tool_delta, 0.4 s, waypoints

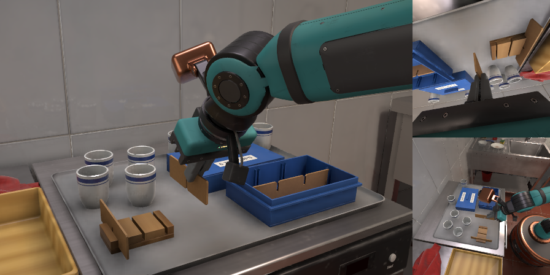R -16 253 611, -30 79 53, -87 0 -50, 2. Camera 1211, 0 30 95, 100 -2 0

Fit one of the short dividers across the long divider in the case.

R498326488500500500498
